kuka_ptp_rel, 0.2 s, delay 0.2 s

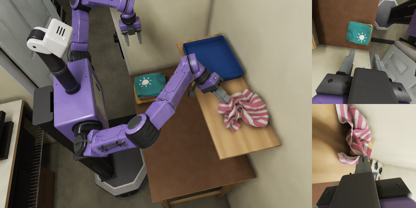R joints 128 22 60 80 -73 -111 44, 661 -232 470, 55 -62 -56, 35 -44 83, 2. L joints 157 51 62 111 2 -128 4, 366 205 502, 0 0 -100, -99 11 0, 51. Torso joints 842. Base. Camera 315 -627 1223, 7 52 -85, 96 -27 -8

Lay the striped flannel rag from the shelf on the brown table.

R: PTP_REL {A1 1.77, A2 1.46, A3 1.45, A4 0.22, A5 3.35, A6 -0.27, A7 -2.47}
R: GRIP(0.0)
L: PTP_REL {A1 0.01, A2 -0.06, A3 0.02, A4 0.00, A5 0.02, A6 0.02, A7 0.03}
